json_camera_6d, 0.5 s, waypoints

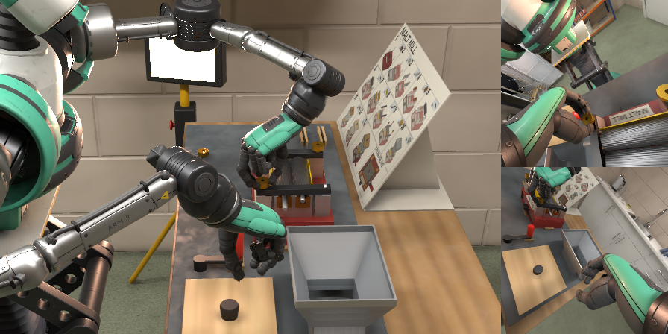R -3 143 1091, -1 87 49, 80 -29 52, 18, tips 15 31 124, 23 63 125, 6 64 125, -10 40 66, -21 39 60. L 22 23 1415, 0 89 46, 97 -11 22, 18, tips 15 -29 124, 24 -63 125, 5 -61 125, -10 -43 56, -22 -42 51. Base. Camera 858, 0 -87 -49
{"right": {"position": [-0.003, 0.143, 1.091], "rotation": [-0.596, -0.395, 0.700, 0.803, -0.286, 0.522], "gripper": 0.018, "thumb": [0.015, 0.031, 0.124], "index": [0.023, 0.063, 0.125], "middle": [0.006, 0.064, 0.125], "ring": [-0.010, 0.040, 0.066], "little": [-0.021, 0.039, 0.060]}, "left": {"position": [0.022, 0.023, 1.415], "rotation": [-0.251, -0.446, 0.859, 0.968, -0.113, 0.224], "gripper": 0.018, "thumb": [0.015, -0.029, 0.124], "index": [0.024, -0.063, 0.125], "middle": [0.005, -0.061, 0.125], "ring": [-0.010, -0.043, 0.056], "little": [-0.022, -0.042, 0.051]}, "base": [0.000, 0.000, 0.000]}

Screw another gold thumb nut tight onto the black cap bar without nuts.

{"right": {"position": [-0.003, 0.142, 1.091], "rotation": [-0.596, -0.395, 0.700, 0.803, -0.287, 0.522], "gripper": 0.018, "thumb": [0.015, 0.031, 0.124], "index": [0.023, 0.063, 0.125], "middle": [0.006, 0.064, 0.125], "ring": [-0.010, 0.040, 0.066], "little": [-0.022, 0.039, 0.060]}, "left": {"position": [0.021, 0.023, 1.415], "rotation": [-0.116, -0.470, 0.875, 0.993, -0.058, 0.100], "gripper": 0.030, "thumb": [0.014, -0.024, 0.124], "index": [0.023, -0.070, 0.125], "middle": [0.005, -0.069, 0.125], "ring": [-0.010, -0.042, 0.058], "little": [-0.022, -0.041, 0.053]}, "base": [0.000, 0.000, 0.000]}
